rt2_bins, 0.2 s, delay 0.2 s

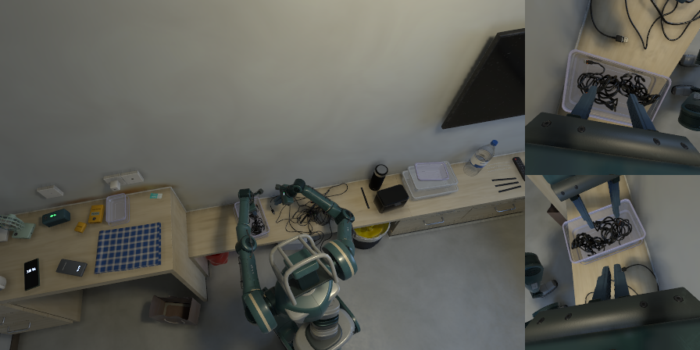R 547 -177 181, 25 54 -80, 92 -38 3, 8. L 599 -47 146, -2 -12 -99, -98 19 -1, 55. Base. Camera -224 236 1998, 46 -21 -86, -51 -86 -7

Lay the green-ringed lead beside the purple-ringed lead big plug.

0 112 117 123 120 140 101 116 128 141 128 133 121 94 203 128 128 128
